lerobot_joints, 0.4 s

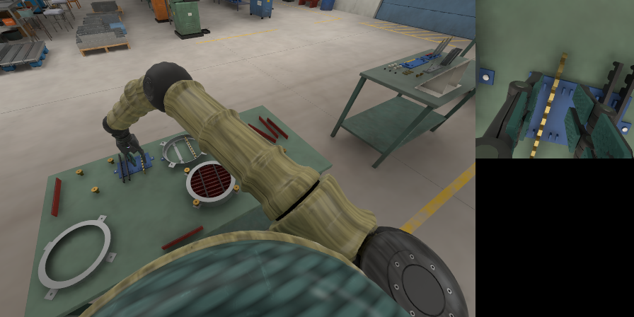R joints 104 -17 26 54 -26 -54 37, 878 195 77, 0 0 -100, -5 100 0, 37. Torso joints 780. Base. Camera 120 -32 776, 60 -27 -76, -41 -91 0
{"j1.pos": 104.1, "j2.pos": -17.5, "j3.pos": 25.8, "j4.pos": 53.7, "j5.pos": -26.5, "j6.pos": -53.7, "j7.pos": 36.8, "grip.pos": 33, "t1.pos": 780.4, "forward.pos": 0.0, "left.pos": 0.0, "turn_left.pos": 0.0}

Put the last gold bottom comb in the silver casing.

{"j1.pos": 94.7, "j2.pos": -19.2, "j3.pos": 24.5, "j4.pos": 35.8, "j5.pos": -26.4, "j6.pos": -61.6, "j7.pos": 31.6, "grip.pos": 20, "t1.pos": 780.4, "forward.pos": 0.1, "left.pos": 0.0, "turn_left.pos": 0.0}
